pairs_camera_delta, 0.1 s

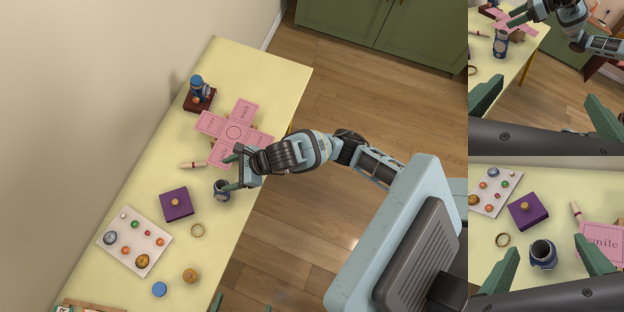R -21 55 1090, -69 26 67, 1 -93 38, 75. L 22 354 879, 30 -67 67, 95 13 -29, 110. Camera 1179, -3 -40 -92

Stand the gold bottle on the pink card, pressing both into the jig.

R: position x=-22 y=+46 z=-22 rotation rx=+0.1 ry=-2.1 rz=-7.5 grip=-2 | L: position x=+0 y=+0 z=+0
